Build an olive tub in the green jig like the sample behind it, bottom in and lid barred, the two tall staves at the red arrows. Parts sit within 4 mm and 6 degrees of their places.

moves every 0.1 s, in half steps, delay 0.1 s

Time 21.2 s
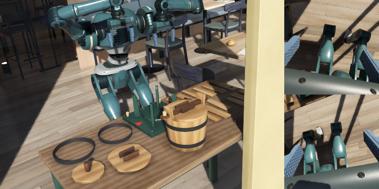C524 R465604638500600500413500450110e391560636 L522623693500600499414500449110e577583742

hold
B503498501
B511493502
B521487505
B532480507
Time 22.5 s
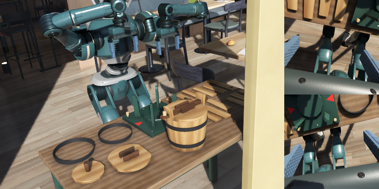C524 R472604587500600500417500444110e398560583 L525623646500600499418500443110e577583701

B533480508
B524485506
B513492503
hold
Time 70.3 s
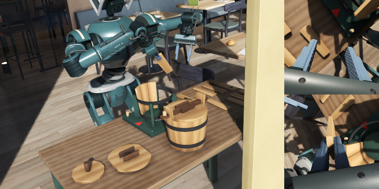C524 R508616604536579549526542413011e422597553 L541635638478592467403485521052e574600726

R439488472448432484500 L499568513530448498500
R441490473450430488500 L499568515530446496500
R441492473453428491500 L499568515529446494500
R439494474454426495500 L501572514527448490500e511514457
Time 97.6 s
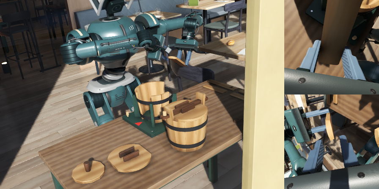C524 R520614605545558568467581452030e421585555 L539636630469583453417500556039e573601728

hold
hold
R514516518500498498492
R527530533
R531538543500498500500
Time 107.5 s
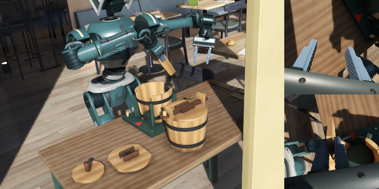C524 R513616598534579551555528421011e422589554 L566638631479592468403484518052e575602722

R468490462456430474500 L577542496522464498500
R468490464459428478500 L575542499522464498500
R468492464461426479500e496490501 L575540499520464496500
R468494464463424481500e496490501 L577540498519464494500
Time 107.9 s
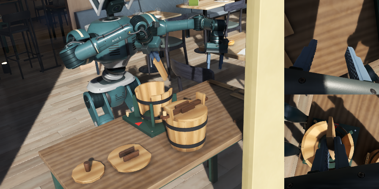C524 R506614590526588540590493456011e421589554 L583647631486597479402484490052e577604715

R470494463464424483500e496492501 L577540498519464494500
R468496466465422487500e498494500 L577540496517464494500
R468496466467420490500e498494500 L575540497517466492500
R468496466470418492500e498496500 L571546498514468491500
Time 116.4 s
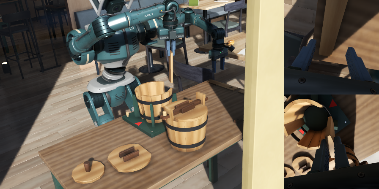C524 R523612596493600502599506514011e455567576 L597670680500600500418500442055e563597744

L500510500
hold
hold
R498520500e495504495 L500506500
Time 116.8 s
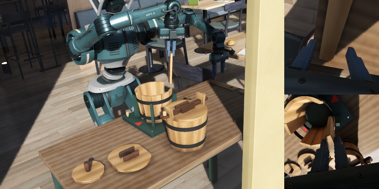C524 R523612595490600499599510510011e456566578 L598674680501600500419500442055e564597743

R496544499502500500500e491514486 L500516500
R491570498e494526479 L500528500
R491586498e495536476 L500534500
R492594500e498540478 L498538500
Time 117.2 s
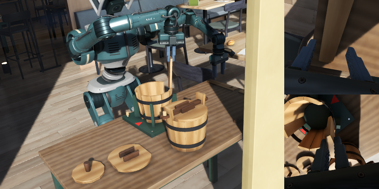C524 R522621595491600499599509511011e455569575 L598677680501600500419501442055e564598742

R492594500e498540480 L498536500
R492588500e501540484 L500530500
R491580498500502500500e499538486 L500526500
R493568497e500532490 L500524500
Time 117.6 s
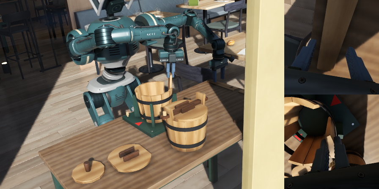C524 R520641595491600499599509511011e455578571 L597684680501600500419501442055e566599741

R498556498500502500500e503524495 L500524500
R500536498500502500500 L500522500
R500520500500502500513 L500520500500500500460
R500508500 L500510500500500500460
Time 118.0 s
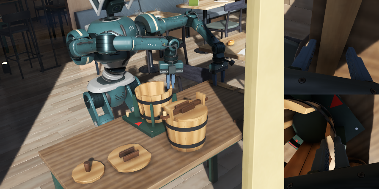C524 R520653595491600500599509509011e455584570 L598689680501600500419501442055e567601739

L500504500500500498460
L500500500500500498460
R500496500 L500496500500500500490
R502478500 L500480500500500500490
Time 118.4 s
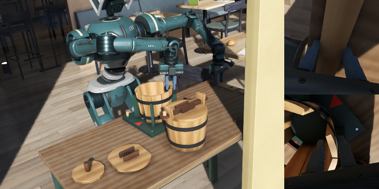C524 R520654595491600500599509509024e456584570 L598691680501600500419501442042e567601739

R504454499500502500506 L500458500500500500490
R504426501505516497500 L500432498
R505414505509532492500e479462496 L497410496498502500500
R503430505516554489500e467468486 L487396488496508503500e483488524
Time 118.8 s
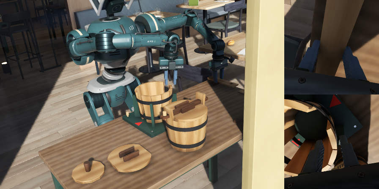C524 R520645595491600501600509504030e454581570 L597683680501600500419501442041e565599741

R500454508524570487500e456484476 L473392479495516505500
R498468509529578490500e451496471 L455402462489526506500
R496470511531578494500e452500473 L438418449485534507500
R496468511536578497500e450502474 L425438436479542508500
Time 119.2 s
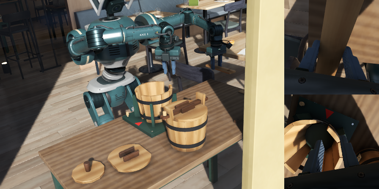C524 R521633596504598518591503459030e446576566 L592661675498600495413496451041e562597745

R496468509539576500500e450504476 L416454428477548509500
R497466507542572506500e453504479 L410462423475550507500
R498466509545570509500e455506481 L410462423471552506500
R498466509548570513500e456506483 L410464423470550504500
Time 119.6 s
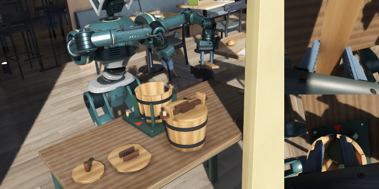C524 R520626598520591537556521420030e435577561 L574649660489598481402486485041e564598743

R496466509548568517500 L410464423468548503500
R495466507551564518500 L410464423467548499500
R495466507555560519500 L411464426467546497500
R495466505556554523500 L416464430467544497500
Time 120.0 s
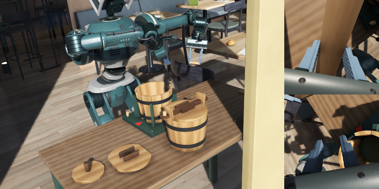C524 R519619600534577554509554416030e426578557 L555642644478591466404487524041e568599737

R495468505552546524500e471526488 L425468436469538496500
R497474507543534520500e477534488 L440474449475530497500
R497484505531524514500e486534491 L458482466483520497500
R498492500516512507500e493520495 L480490482491510498500
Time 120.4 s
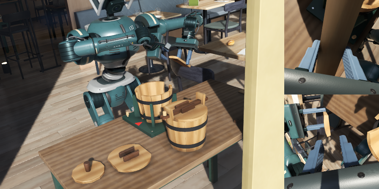C524 R518612601544561566473579445030e420584555 L539635630470584454415498552041e573601727

R500496500505504503500e498508498
L500500500498500500500
hold
hold
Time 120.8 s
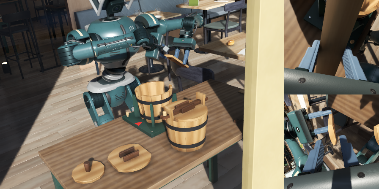C524 R518611601546558568467582453030e419586554 L537634628469582452417501556041e574602725

R511514514
R523528530500498498492
R529536541
R529536543
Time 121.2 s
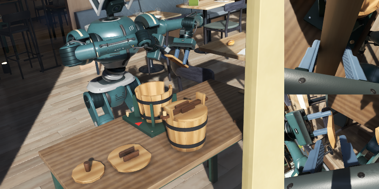C524 R520613603546558568467582453029e421587554 L537634628469582452417501556041e574602725

R527532539
R523528534500500500478e528502506
R514516520
hold
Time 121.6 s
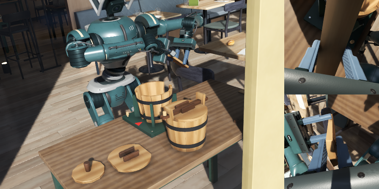C524 R526621613545557568468582452013e429589555 L537634628469582452417501556041e574602725

R500502502
L498498498500500500512
hold
hold
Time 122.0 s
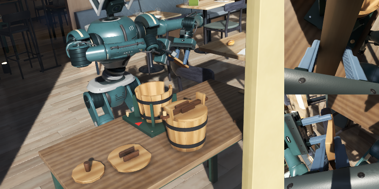C524 R527622613545557568468582452011e429589556 L537634628469582452417501556047e574602725

hold
L500498502
L506488507
R498498498500500498500 L513474516
R490494492490492492500 L527464523502496502500
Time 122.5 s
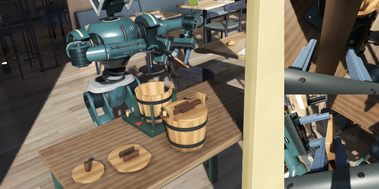C524 R527622614545558568468582452011e429589556 L537633628469582452417501556053e574601725

R483490485481484486500 L544466526509492502500
R470484475469472478500 L569494516517482505500
R461480467457462470500e469478496 L589526506524472505500
R453476463450454467500 L596542501526468505500
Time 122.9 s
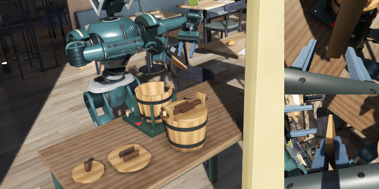C524 R523620611544562565482577438011e426588555 L547627633471584455413496550053e572600729

R451476461448448468500 L596544499525468503500
R451478461449444470500 L596544499525466503500
R452478463451442469500 L598544498525464501500
R452478465452440473500e476484501 L598542500524464499500
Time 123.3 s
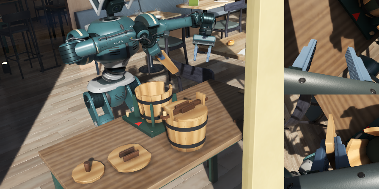C524 R513615602538575554526548416011e420584554 L567636633477591465405485526053e574602725

R452480465452436475500e478480502 L598542500524464499500
R454482465454434477500 L598542498522464498500
R454484467457434480500 L596542499522464496500
R454484467458432484500 L596542499522464496500
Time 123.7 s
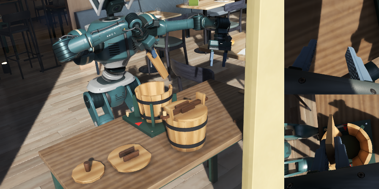C524 R502611595531585542569510428011e415581555 L588645633484596476401483497053e577604717

R455486469458430486500e486488503 L598540498519464494500
R457488468461428488500e484488501 L598540498519462494500e511502447
R455488469463428491500e486494501 L598542498519462492500
R457490468464426493500e488496500 L598542498516464490500
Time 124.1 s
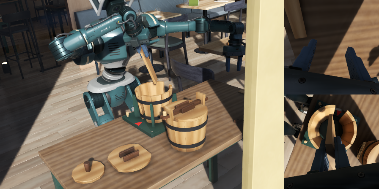C524 R494608588523593530593488466011e411580555 L606653633490599486405487473053e579606706

R457492468467424497500e488496500 L592548499516466490500
R457494470469428500500e488498500 L573554499512472491500
R462496473474434501500e488500500 L551560498509480492500
R471496479480446502500e490500500 L528554498503488493500
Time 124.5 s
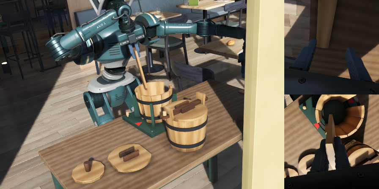C524 R483606581513598514594483530011e408579555 L627664634498600498416497446053e579608691

R479498486486462503500e491488504 L512542498
R488500492492480502500 L504522499500500498500
hold
hold
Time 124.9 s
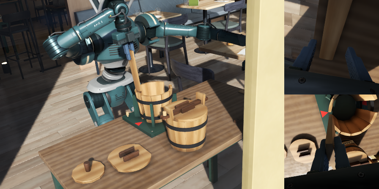C524 R478605578509599506581489557011e406578555 L631673634500600500419500441053e578611687

hold
R503520504 L502508500
R503544505 L502518498
R506570507 L500528498
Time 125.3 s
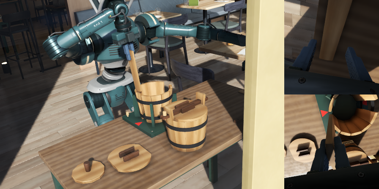C524 R479606577509599506581489558011e406578555 L631673634500600500419500442053e578611686

R507588507 L500534500
R509596506e498540492 L500538502
R509594506e499536494 L500536500
R507588505 L500532500
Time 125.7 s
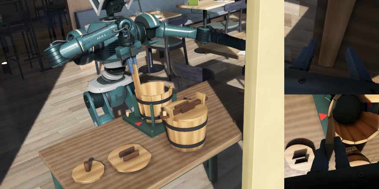C524 R480624579509599506581489558011e406587553 L631681634500600500419500442053e577614685

R505582505 L500526500
R505570503 L500524500
R503556504 L500524500
R502536502 L500522500
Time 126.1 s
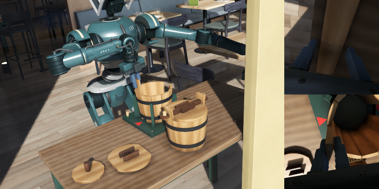C524 R481640580509599506581489558011e406595552 L631686634500600500419500442053e577617683

R502520502500500500513 L500518500500500500460
R500508500 L500512500500500500460
L500504500500500500460
R500500500 L500500500500500500460
